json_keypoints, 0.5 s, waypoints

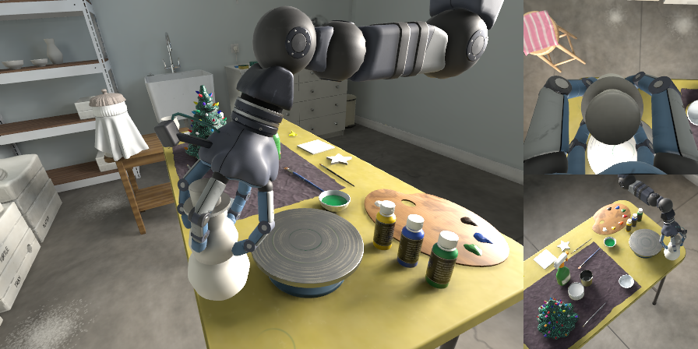R 453 10 917, 46 1 -89, -61 -72 -33, 60, tips 0 -35 146, 37 0 146, 0 40 146, -38 0 146. Camera 487 323 1153, -29 -84 -45, -93 37 -8
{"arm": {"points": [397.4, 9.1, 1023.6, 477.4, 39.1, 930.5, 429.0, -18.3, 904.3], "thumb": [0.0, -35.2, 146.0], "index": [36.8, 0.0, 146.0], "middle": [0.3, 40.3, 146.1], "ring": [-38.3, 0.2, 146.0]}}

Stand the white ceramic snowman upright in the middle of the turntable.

{"arm": {"points": [303.1, -8.9, 1057.8, 379.9, 11.4, 962.3, 338.0, -32.8, 941.0], "thumb": [0.0, -14.0, 137.5], "index": [5.6, -0.6, 132.4], "middle": [0.1, 8.4, 134.2], "ring": [-5.3, 0.1, 133.1]}}
